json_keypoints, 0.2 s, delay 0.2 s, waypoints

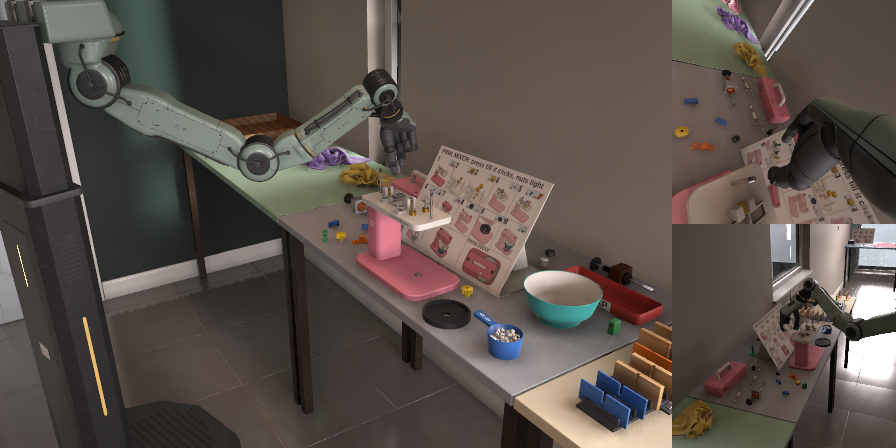R 676 -414 1057, 6 -11 -99, 93 37 1, 30, tips 19 22 149, 20 89 150, 8 53 89, -13 48 80. Base. Camera -580 -1388 1549, 66 64 -39, 69 -73 -3
{"arm": {"points": [668.8, -400.8, 1175.8, 652.2, -422.8, 1056.3, 698.8, -404.3, 1057.0], "thumb": [19.5, 21.7, 148.7], "index": [20.0, 89.4, 150.0], "middle": [7.6, 52.5, 89.4], "ring": [-13.4, 48.1, 79.7]}, "base": [0.0, 0.0, 0.000]}

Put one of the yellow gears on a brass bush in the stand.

{"arm": {"points": [683.8, -370.7, 1154.0, 664.9, -399.0, 1036.2, 711.0, -379.3, 1034.8], "thumb": [19.6, 20.7, 148.7], "index": [19.0, 88.4, 150.0], "middle": [7.6, 52.8, 89.8], "ring": [-13.4, 49.1, 79.7]}}
